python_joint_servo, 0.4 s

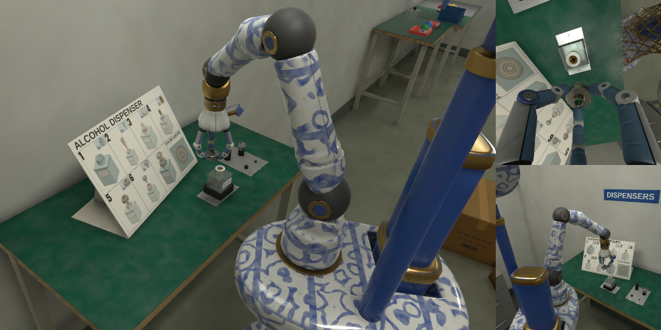R joints 15 19 -36 114 14 52 -162, 341 -281 179, 0 1 -100, -25 97 1, 35, tips 0 -24 146, 22 13 146, -22 13 146. Torso joints 534. Base. Camera 226 635 792, 1 -82 -57, -99 -8 10
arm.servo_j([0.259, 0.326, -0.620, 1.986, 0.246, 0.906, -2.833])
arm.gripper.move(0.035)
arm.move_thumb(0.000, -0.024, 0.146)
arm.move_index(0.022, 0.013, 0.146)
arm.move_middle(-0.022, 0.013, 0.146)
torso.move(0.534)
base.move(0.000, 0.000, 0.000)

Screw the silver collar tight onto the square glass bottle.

arm.servo_j([0.478, 0.354, -0.485, 1.945, 0.209, 0.896, -3.000])
arm.gripper.move(0.020)
arm.move_thumb(0.000, -0.009, 0.139)
arm.move_index(0.002, 0.002, 0.136)
arm.move_middle(-0.003, 0.001, 0.135)
